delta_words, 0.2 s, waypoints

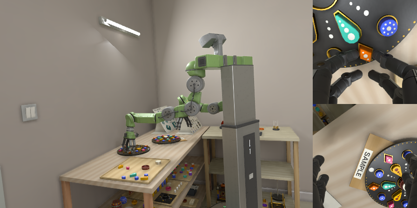R 225 378 1966, 0 100 0, -80 0 -60, 126, tips 18 -74 147, 18 74 147, -18 74 147, -18 -74 147. L -248 462 1608, -15 97 -17, 75 0 -66, 21, tips 18 19 147, 18 -18 147, -18 -11 144, -18 14 145. Base. Camera 497, -1 7 100, 100 7 0

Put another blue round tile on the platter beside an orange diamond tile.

R right 0 tipaway 0 L up 12 near 3 open 9t500504500i500494500m500490502r500508502 B500500500
